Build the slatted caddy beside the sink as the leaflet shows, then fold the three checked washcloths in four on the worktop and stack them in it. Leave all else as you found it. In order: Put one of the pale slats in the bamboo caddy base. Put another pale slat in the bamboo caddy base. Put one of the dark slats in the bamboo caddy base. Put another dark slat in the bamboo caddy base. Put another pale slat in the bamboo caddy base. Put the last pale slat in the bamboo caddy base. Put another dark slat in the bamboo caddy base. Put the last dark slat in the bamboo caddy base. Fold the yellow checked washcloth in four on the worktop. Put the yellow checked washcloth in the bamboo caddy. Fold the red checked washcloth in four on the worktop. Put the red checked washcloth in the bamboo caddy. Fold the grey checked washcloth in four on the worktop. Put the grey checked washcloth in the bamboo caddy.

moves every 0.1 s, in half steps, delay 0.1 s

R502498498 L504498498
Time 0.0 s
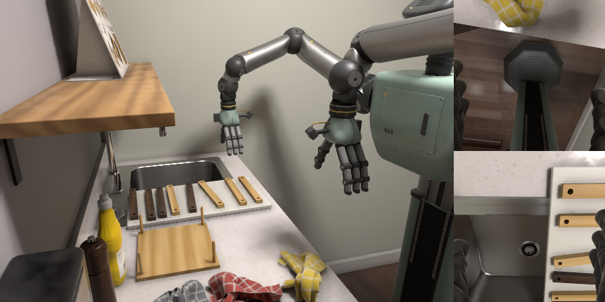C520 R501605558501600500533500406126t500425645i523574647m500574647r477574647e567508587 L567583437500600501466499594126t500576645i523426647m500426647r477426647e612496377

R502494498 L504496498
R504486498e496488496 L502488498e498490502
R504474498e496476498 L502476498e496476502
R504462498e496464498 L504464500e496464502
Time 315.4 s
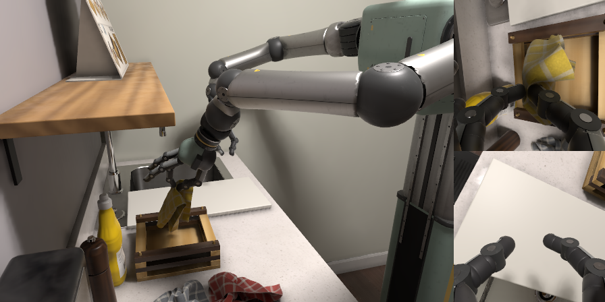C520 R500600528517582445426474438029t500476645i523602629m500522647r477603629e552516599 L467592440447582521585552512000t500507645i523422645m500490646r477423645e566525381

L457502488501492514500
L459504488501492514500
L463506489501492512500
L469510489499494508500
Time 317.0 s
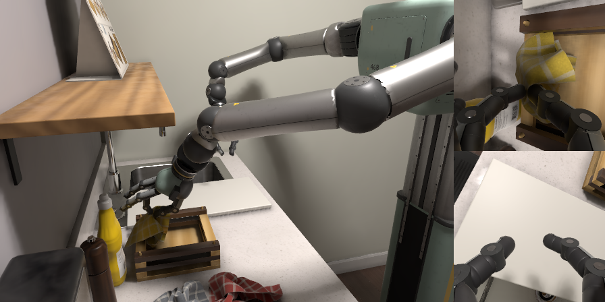C520 R500600528517582445426474438029t500476645i523602629m500522647r477603629e552516599 L454610437446582519584550521000t500507645i523422645m500490646r477423645e561531394

L520518502503500490500
L520516502503500488500
L520516502503500488500
L520514504503500488500
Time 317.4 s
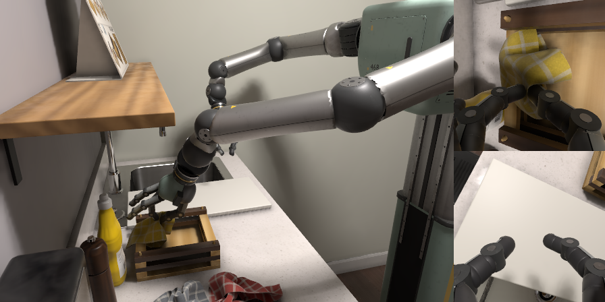C520 R500600528517582445426474438029t500476645i523602629m500522647r477603629e552516599 L458614438453586521588543522000t500507645i523422645m500490646r477423645e561532397

L522516502501500488500
L524514504503500488500
L524514502503500488500
L524512502503500488500
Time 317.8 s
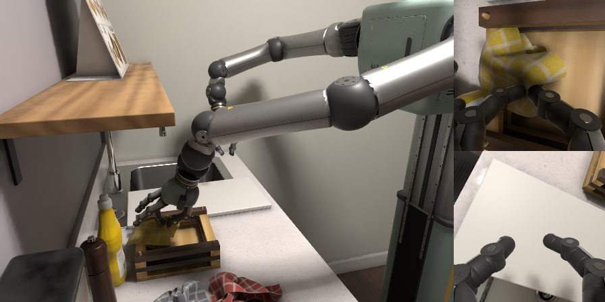C520 R500600528517582445426474438029t500476645i523602629m500522647r477603629e552516599 L462619439462590523592533523000t500507645i523422645m500490646r477423645e559532402

L524510504503500488500
L526510502503500488500
L526508502501500488500
L526508504501500490500
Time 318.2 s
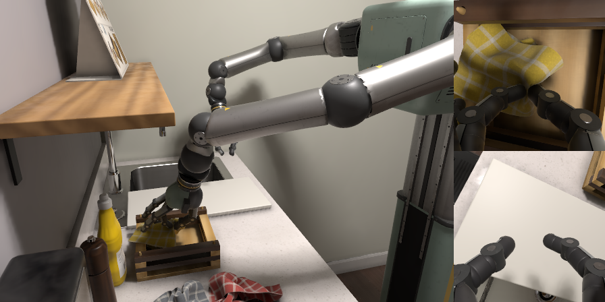C520 R500600528517582445426474438029t500476645i523602629m500522647r477603629e552516599 L466621440469592524594526523000t500507645i523422645m500490646r477423645e559532405

L526506504503500492500
L526506502503500492500
L526506502503500490500
L524504504503500492500
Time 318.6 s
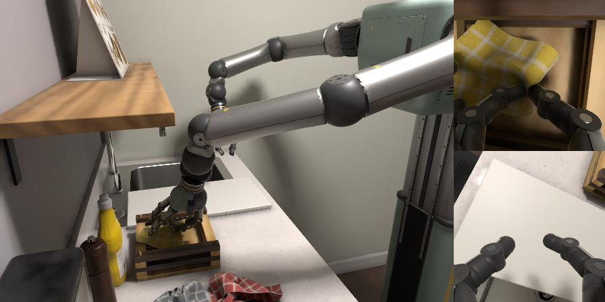C520 R500600528517582445426474438029t500476645i523602629m500522647r477603629e552516599 L471623441475593526595519523000t500507645i523422645m500490646r477423645e558532408

L520502502501498494500
L518502500500500496500
L514500499500500496500
L510500499
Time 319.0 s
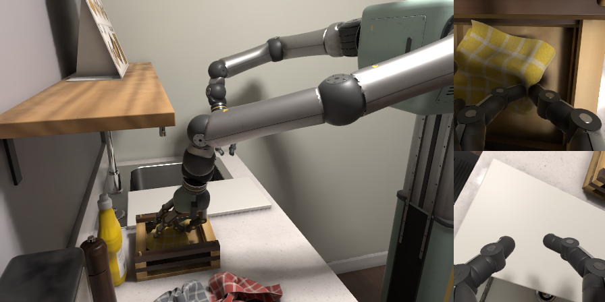C520 R500600528517582445426474438029t500476645i523602629m500522647r477603629e552516599 L473625442479594527596515523000t500507645i523422645m500490646r477423645e558532409

hold
hold
hold
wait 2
L510496497
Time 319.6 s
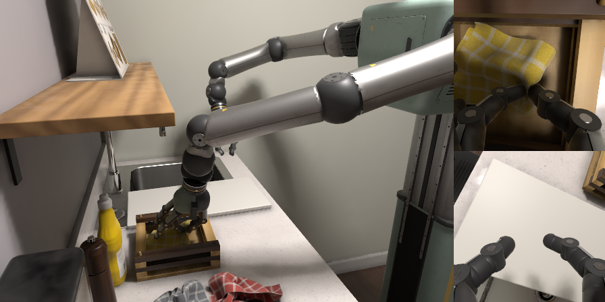C520 R500600528517582445426474438029t500476645i523602629m500522647r477603629e552516599 L473625442480594527596514524000t500507645i523422645m500490646r477423645e557532412

L512494495
L515494493
L516494495
L517492493502500502500
